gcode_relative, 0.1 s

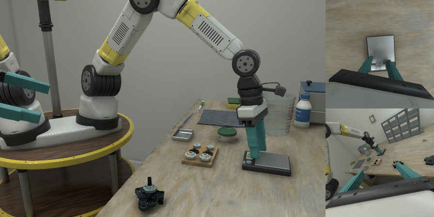R 495 -83 247, 15 92 -36, 92 -26 -29, 110. L 588 488 42, 17 11 -98, 46 -89 -2, 48. Camera 1177 -102 416, -86 41 -29, 43 90 -2

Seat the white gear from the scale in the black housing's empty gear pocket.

T2 G91 G1 X-0.3 Y-0.1 Z-0.9 A0.0 B0.0 C0.0 S8.0
